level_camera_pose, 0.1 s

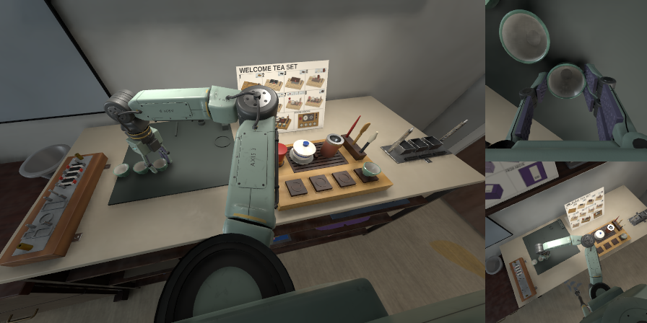R -321 487 397, 0 100 0, 48 0 88, 51. Base. Head -11 50. Camera 528, 0 77 64, 100 0 0
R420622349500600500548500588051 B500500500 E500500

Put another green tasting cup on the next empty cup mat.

R422619348500600500548500588045
